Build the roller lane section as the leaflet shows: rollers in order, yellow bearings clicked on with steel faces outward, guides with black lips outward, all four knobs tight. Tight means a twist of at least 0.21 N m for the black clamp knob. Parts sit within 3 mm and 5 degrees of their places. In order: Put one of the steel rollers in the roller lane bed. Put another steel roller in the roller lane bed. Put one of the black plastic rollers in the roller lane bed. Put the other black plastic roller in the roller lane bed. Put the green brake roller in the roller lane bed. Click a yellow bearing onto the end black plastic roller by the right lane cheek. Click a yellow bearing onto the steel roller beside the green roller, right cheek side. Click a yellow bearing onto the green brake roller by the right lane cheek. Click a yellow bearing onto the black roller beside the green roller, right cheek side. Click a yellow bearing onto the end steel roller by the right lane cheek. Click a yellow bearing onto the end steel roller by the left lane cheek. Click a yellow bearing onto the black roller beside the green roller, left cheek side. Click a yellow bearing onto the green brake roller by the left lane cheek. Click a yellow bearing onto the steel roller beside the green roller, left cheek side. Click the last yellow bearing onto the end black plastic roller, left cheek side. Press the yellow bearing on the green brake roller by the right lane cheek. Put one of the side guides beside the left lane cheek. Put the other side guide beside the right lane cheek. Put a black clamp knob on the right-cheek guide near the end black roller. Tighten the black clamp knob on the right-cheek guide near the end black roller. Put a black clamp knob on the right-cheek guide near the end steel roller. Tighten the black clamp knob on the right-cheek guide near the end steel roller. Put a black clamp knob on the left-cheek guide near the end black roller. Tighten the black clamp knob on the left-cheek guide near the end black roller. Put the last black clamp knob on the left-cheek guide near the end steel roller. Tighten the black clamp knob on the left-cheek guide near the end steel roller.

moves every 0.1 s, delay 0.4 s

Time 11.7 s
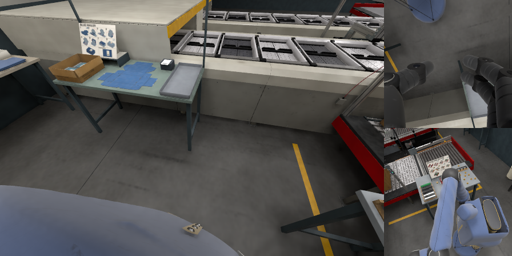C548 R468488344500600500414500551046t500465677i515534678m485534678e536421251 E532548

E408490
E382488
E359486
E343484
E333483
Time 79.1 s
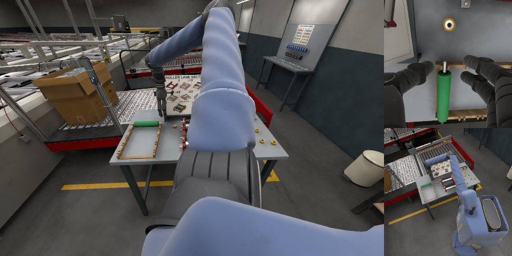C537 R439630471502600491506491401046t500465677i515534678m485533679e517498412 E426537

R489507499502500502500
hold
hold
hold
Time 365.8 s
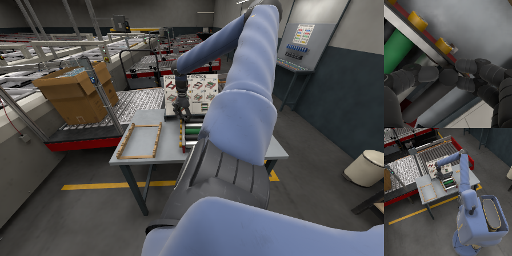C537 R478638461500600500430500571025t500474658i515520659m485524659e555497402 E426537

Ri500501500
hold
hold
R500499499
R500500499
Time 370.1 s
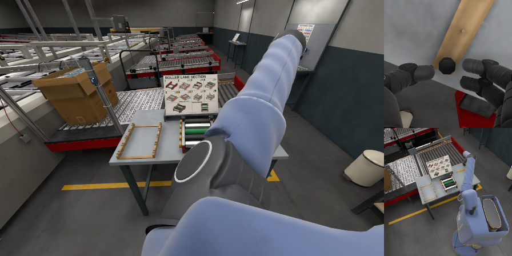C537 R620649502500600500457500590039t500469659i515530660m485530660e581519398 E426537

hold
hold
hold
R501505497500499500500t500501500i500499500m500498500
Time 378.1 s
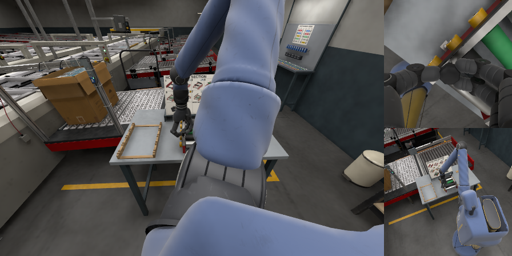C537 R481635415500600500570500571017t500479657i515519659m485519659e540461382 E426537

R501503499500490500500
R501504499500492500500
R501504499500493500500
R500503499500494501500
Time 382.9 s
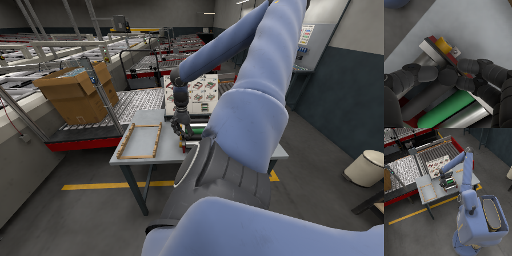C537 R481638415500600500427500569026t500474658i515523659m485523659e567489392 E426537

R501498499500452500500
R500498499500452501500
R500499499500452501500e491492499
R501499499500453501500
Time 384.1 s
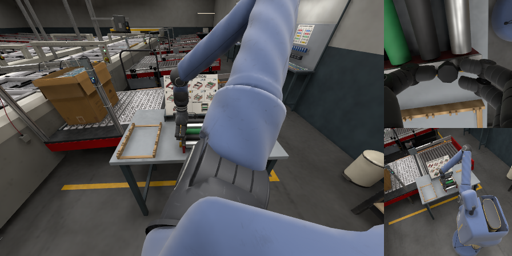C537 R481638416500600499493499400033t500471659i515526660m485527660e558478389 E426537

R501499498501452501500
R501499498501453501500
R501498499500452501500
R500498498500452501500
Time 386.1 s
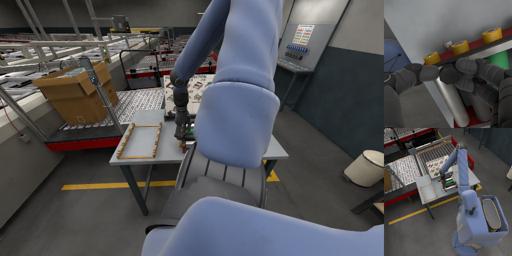C537 R481638416501600500537499593023t500476659i515520661m485522660e539463384 E426537

R501498499501551500500t500513493i500488494m500487494
R500498498501550500500t500514493i500487494
R501498498500549500500
R500498498500550500500t500516492i500486494m500485494
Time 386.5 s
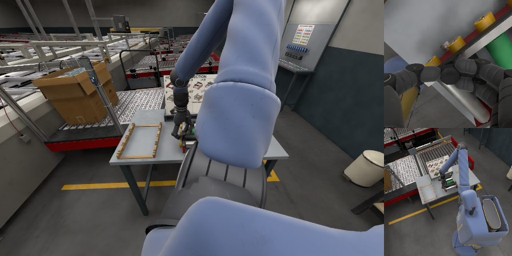C537 R481638415500600500570500571019t500478657i515519659m485521659e542465385 E426537

R501498498501550499500e507510506
R500498497501550499500
R500498497501550500500
R500498497500549500500
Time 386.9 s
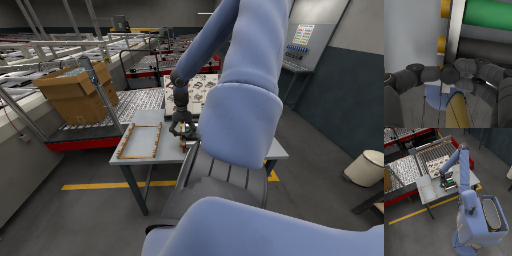C537 R481638416500600500600500505018t500479657i515519659m485520659e547468386 E426537

R500499497500549499500
R499499497501549499500
R499498496501550499500e507510505
R499499496500550500500e507510505
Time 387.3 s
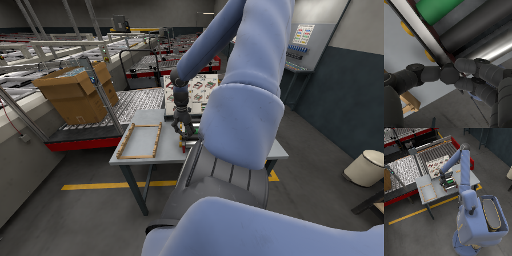C537 R481638416500600501582500443018t500479657i515519659m485520659e552472387 E426537

R499499497500549500500
R499499497501549499500
R498499497501549499500
R498499497500549499500
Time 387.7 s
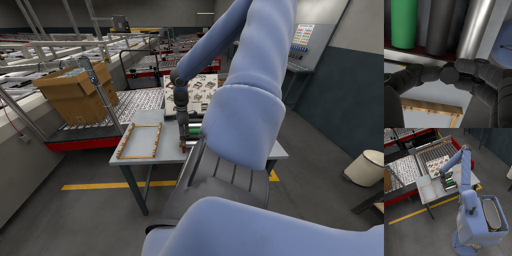C537 R481638416501600500512500401018t500478657i515518660m485519659e555475389 E426537

R498499497500550500500
R498499497501549499500
R498499497501548499500
R498499497500547499500
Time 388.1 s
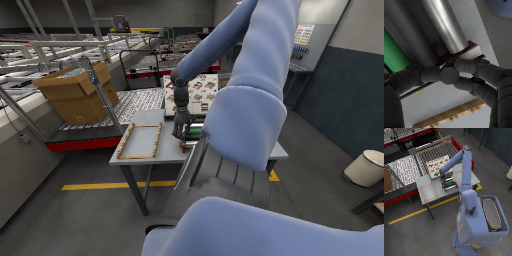C537 R482638416501600500443501418018t500478657i515518659m485519659e559479390 E426537

R498499498500547500500
R498499498500547500500
R498499498500547499500
R498499498500548499500e501509505
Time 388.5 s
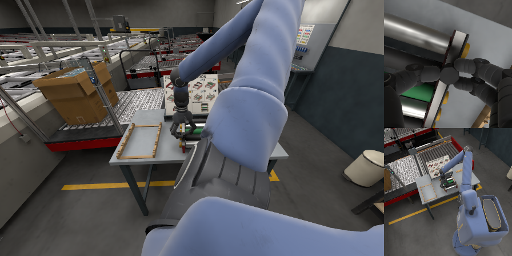C537 R482638416501600500403501477018t500478658i515518659m485519659e563483391 E426537

R498499498501547499500
R498499498501544499500t500512494i500491495m500490495
R498499498500531500500t500503499i500497499m500497499
R498499498500515500500t500499500i500501500m500501500
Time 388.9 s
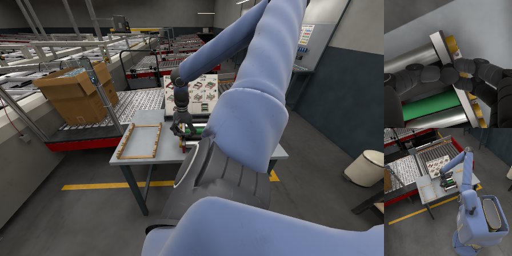C537 R482638416500600500411501546018t500478658i515518659m485519659e566487392 E426537

R499499498500499500500t500498500i500502500m500502500
R499499498500485500500t500497500i500503500m500503500
R499499498500469500500t500496500i500505500m500504500
R500499499500457500500t500494501i500507500m500506500
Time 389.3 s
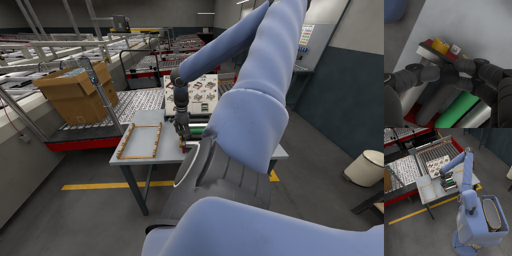C537 R481638415500600500448500585019t500477658i515518660m485520660e568490392 E426537

R501498499499453500500t500496500m500506500
R501498500499452500500t500499500m500503500
R501498500500452501500t500501500
R501499500500452501500m500499500
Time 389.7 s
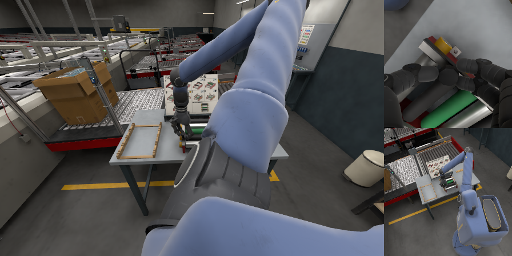C537 R481638415501600500424500565027t500474658i515522660m485524660e567489392 E426537

R501498499500452501500
R501499499500451500500
R500499499500452500500
R500498500500452501500e490492499
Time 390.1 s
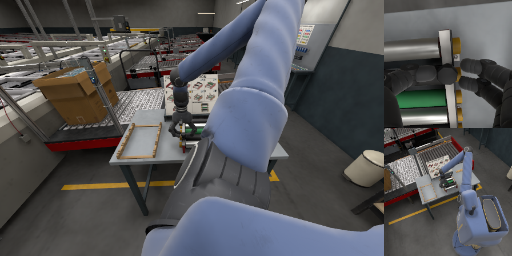C537 R481638416501600500400501500033t500471658i515527660m485528660e564486392 E426537

R500498500500452501500
R500498499500452501500
R500499498500452500500
R500498499500452500500
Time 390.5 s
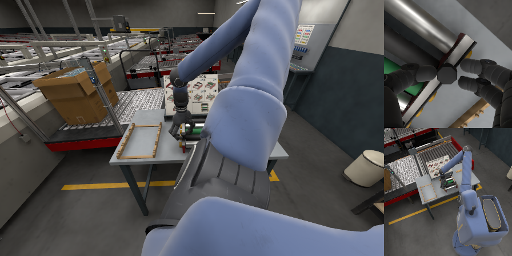C537 R481638416501600500425501434033t500472658i515527660m485527660e561482391 E426537

R500498499500452500500
R500498499500452501500
R500498498499452501500
R501498498499453500500
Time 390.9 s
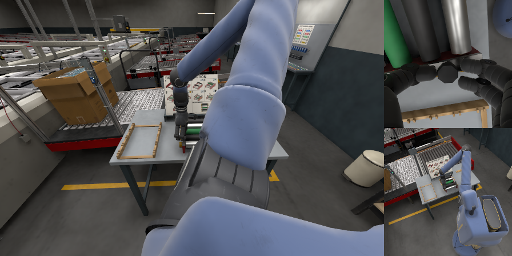C537 R481638416501600501488501401033t500472658i515527660m485527660e557478390 E426537

R500499499500452501500
R500499498500452501500e489493498
R501498498500452501500
R501498498500452500500
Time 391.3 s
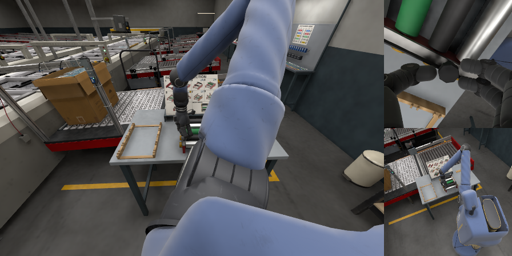C537 R481638416501600500556500417033t500472658i515527660m485527660e554475389 E426537

R501498498500452501500
R501498499500453501500
R501498499500452501500
R501498498500452500500
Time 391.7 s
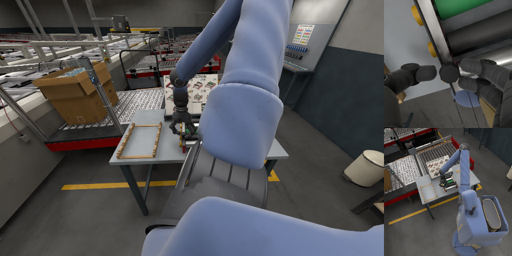C537 R481638416501600500597499475033t500472658i515527660m485527660e549470387 E426537

R501499498500453500500e486494500
R501499498499452500500
R501498499499457501500t500506500i500494500m500494500
R501498499500472501500t500501500i500499500m500499500
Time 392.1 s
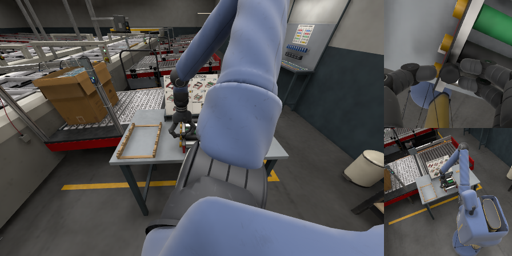C537 R481638416500600501589500545033t500472658i515527660m485527660e546467386 E426537

R501498499500486501500t500506498i500495499m500495499
Rt500503500i500496500m500495500
Rm500495500
Rt500498501i500500501m500500501
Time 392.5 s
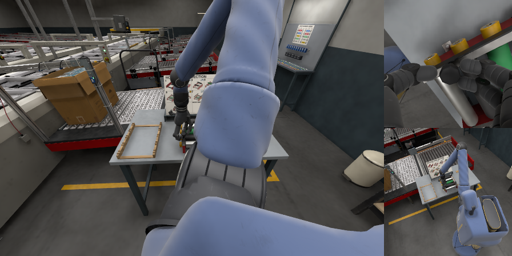C537 R481638415500600500544500590028t500474658i515525660m485525660e540464385 E426537

Rt500505497i500495498m500496498
R501499498500508500500t500512493i500490495m500490495
R500499498501527499500t500517491i500486493m500486493
R500499499501543499500t500515492
R500498499500549500500t500516492i500485493m500485493
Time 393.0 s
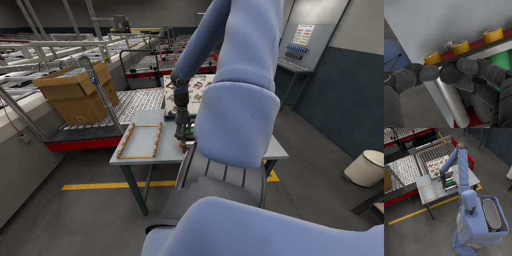C537 R481638415500600500537500593023t500476659i515522660m485522660e540463384 E426537

R501498499500550500500e510510506
R501498499500549499500
R500498498500550499500i500486494
R500499498501550500500
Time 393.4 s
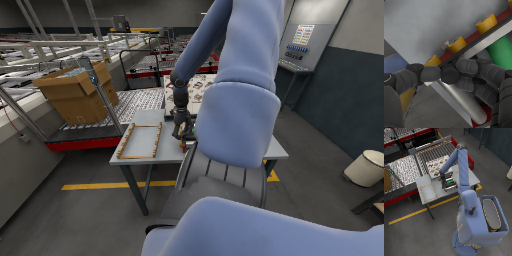C537 R481638415501600500567499575020t500478657i515521659m485521659e542465385 E426537

R501499498501549500500
R501498498500550499500
R501499497500550499500
R500499497500550499500
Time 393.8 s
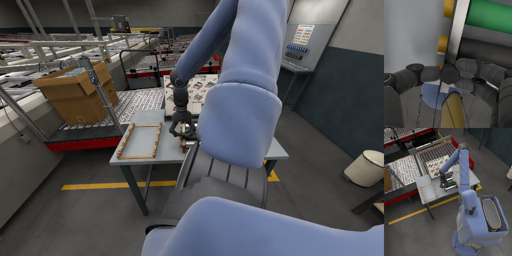C537 R481638416501600499600499510019t500478657i515521659m485520659e547469387 E426537

R500499497500549499500e507510505
R500499497500549499500
R500499496500550499500
R500499496500549500500
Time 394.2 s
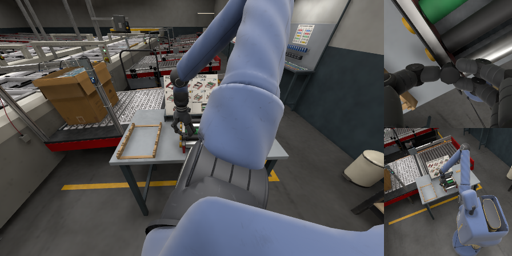C537 R481638416500600500580500439019t500478657i515520659m485520659e552473388 E426537

R500499496501549500500
R499499496500549499500
R499499496500548499500
R499499497500548499500
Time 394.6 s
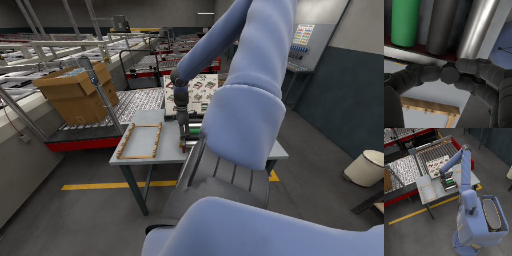C537 R481638416500600499518499402019t500478657i515520659m485520659e556476389 E426537

R499499497500547499500
R498499497500547499500e504509505
R498499497500547500500
R498499497500547500500
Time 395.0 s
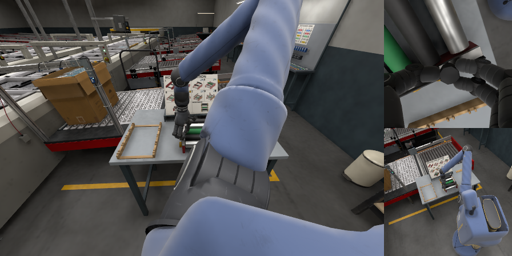C537 R482638416500600500447500415019t500478657i515520659m485520659e561480390 E426537

R498499497500547499500
R498499497500548499500
R498499497500548499500
R498499497500547499500
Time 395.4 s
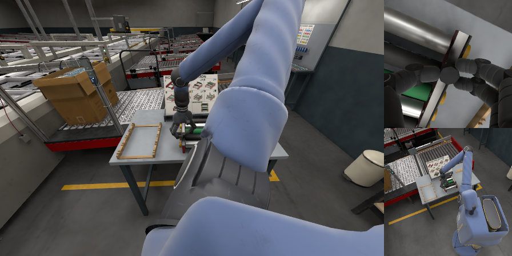C537 R482638416500600500408500462019t500478657i515520659m485519659e564483390 E426537

R498499498500547499500
R498499498501542499500t500511495i500491496m500491496
R498499498501529500500t500503499i500498499m500498499
R498499498500513500500t500499500i500501500m500501500
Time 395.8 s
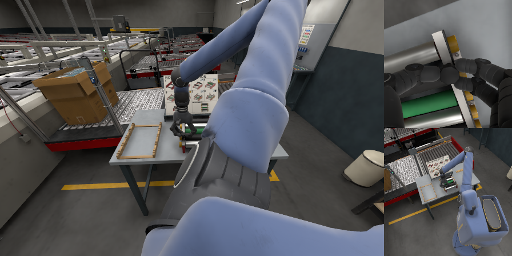C537 R482638416500600500405500531019t500478657i515520659m485520659e567487391 E426537

R499499498500498500500t500498500i500502500m500502500
R499499498500484500500t500497500i500503500m500503500
R500499498500467500500t500496501i500505500m500505500
R500499499500456500500t500495501i500505500m500505500
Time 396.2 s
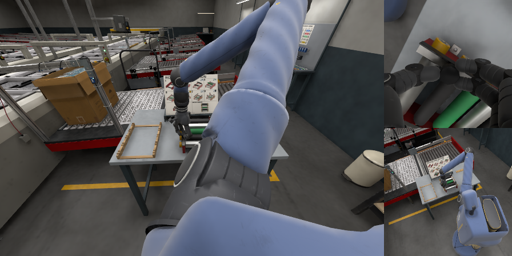C537 R482638415500600500446500584020t500477658i515520659m485520659e569490392 E426537

R500499500500452501500t500497500m500505500
R501498500500452501500t500499500m500502500
R502498499500452500500e491491499
R501498499500452500500
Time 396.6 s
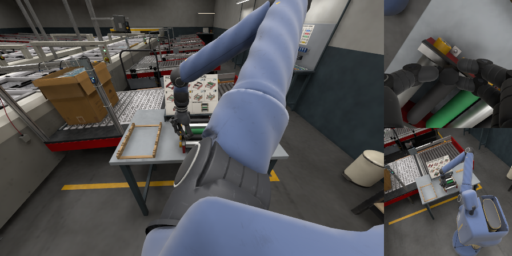C537 R481638415500600500429500571027t500474658i515523660m485524660e568489392 E426537

R500499500500452501500
R500499500500452501500
R501499499500452501500
R500498499500452500500
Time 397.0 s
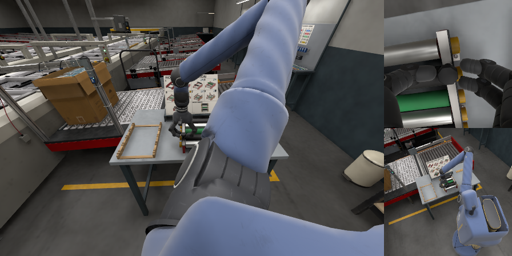C537 R482638416500600500401500516033t500471658i515527660m485528660e565486391 E426537

R500498499500452500500
R500498499500451501500
R500498499500452501500
R500499499500452501500
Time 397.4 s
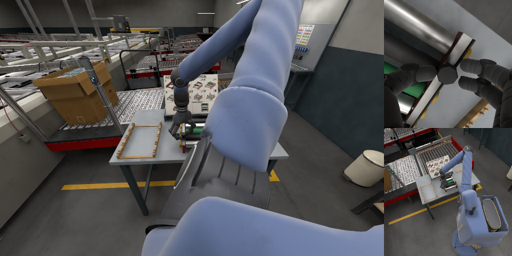C537 R481638416500600500420500439033t500471658i515527660m485528660e562482390 E426537

R500499499500452501500e488492500
R500498499500452501500
R500497498500452500500
R500498498500451501500
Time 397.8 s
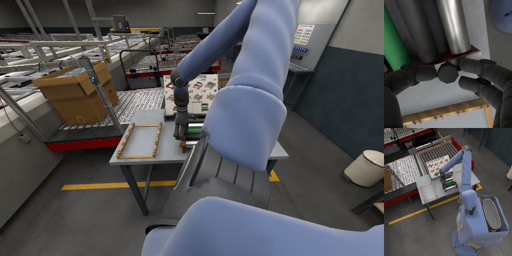C537 R481638416500600500480500402033t500471658i515527660m485528660e559479390 E426537

R500499498500451501500
R501499499500452501500
R500498499500452501500
R501498498500452501500
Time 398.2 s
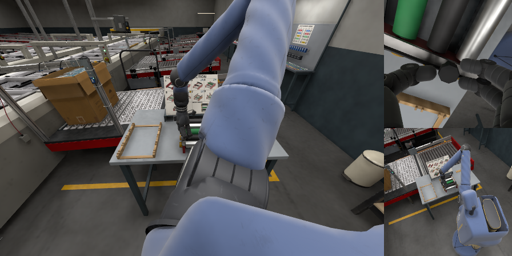C537 R481638416501600499550499413033t500471658i515527660m485528660e554474389 E426537

R501498498500452501500
R501498498500452501500
R501498498500452501500
R501499499500453501500e486493499
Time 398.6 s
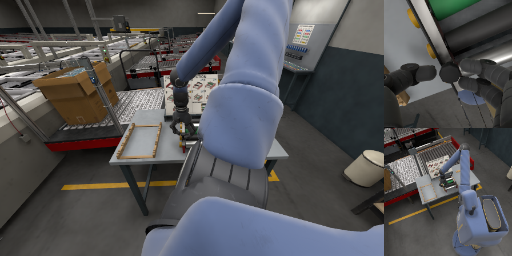C537 R481638416501600500595499468033t500471658i515527660m485528660e550471388 E426537

R501499499500453501500
R501498498500452500500
R501498498500458501500t500509500i500493500m500493500
R502498499500474501500t500513500i500488500m500488500
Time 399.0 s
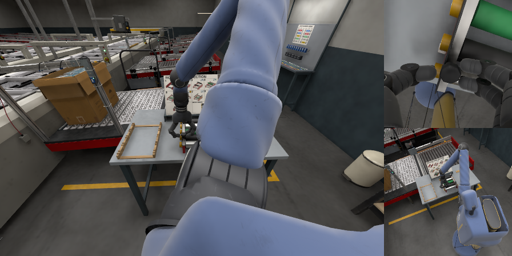C537 R481638415500600500592500539033t500471658i515527660m485528660e546468386 E426537

R502498499500488501500m500488500
R501498499500495500500t500499499i500500499m500500499
Rt500506494i500496496m500495496
Rt500513490i500490493m500490493
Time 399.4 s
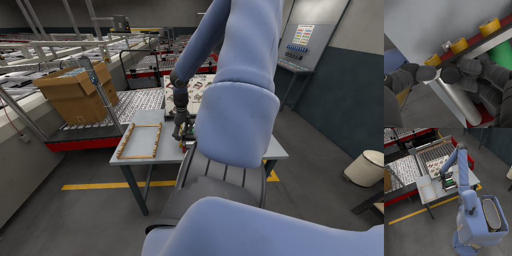C537 R481638415501600500547500588031t500473658i515526660m485527660e540464385 E426537

Rt500516490i500488493m500487493
Rt500517491i500486494m500485493
R501497499501503500500
R501497499501519500500
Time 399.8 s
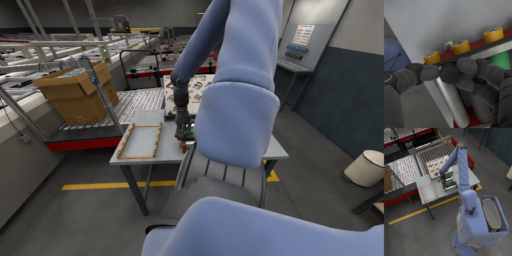C537 R481638415500600500536500593023t500477659i515521660m485523660e539463385 E426537

R500497499500537500500t500516492i500488495m500487494
R500498499500547500500t500512494i500491496m500489496
R501498499500550499500t500514493i500489495m500488495
R501498499500549499500t500516491i500487494m500485493
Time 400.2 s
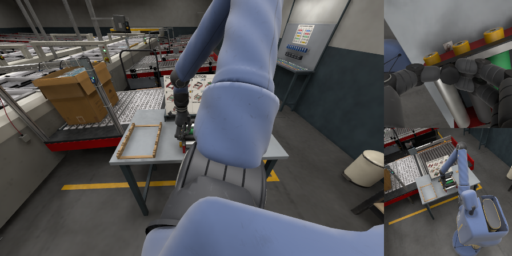C537 R481639415501600500538500592019t500479657i515520659m485521659e540463385 E426537

R501498499501549499500e509510506
R501498498501550500500
R501498498500550500500
R501498498500549499500
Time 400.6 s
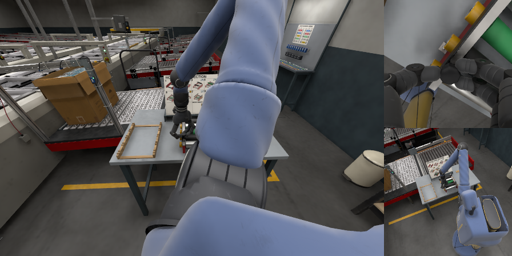C537 R481638415501600500585500552019t500479658i515520659m485522660e544467386 E426537

R501498498500549499500
R500498497500549499500e508510505
R501498497501550499500
R500498497501550499500
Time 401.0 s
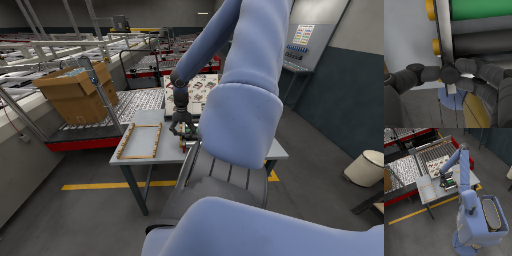C537 R481639416500600500598500481019t500479658i515520659m485521660e550471387 E426537

R500498497500549499500
R500498497500549500500
R500498496500549500500
R500498496500549499500
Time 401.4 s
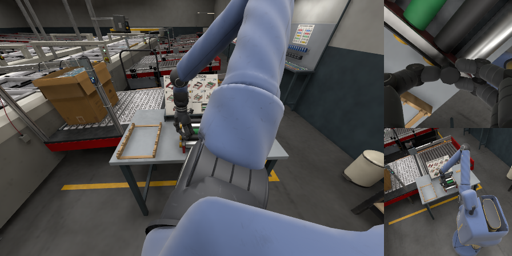C537 R481639416501600500560499420019t500479658i515519659m485521660e553474388 E426537

R499498496500549499500
R499498496500549499500e505509504
R499498496500549499500
R499498497500549499500
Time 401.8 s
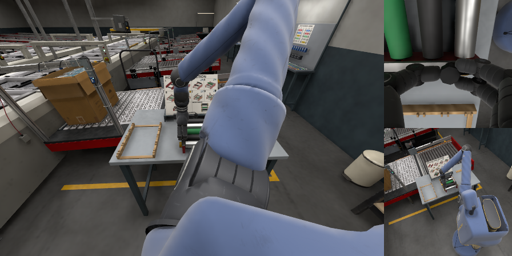C537 R481639416500600499491499400019t500479658i515519659m485521660e558478389 E426537

R498498497500549499500
R498498497500549499500
R498498497500544500500
R498498497501537500500
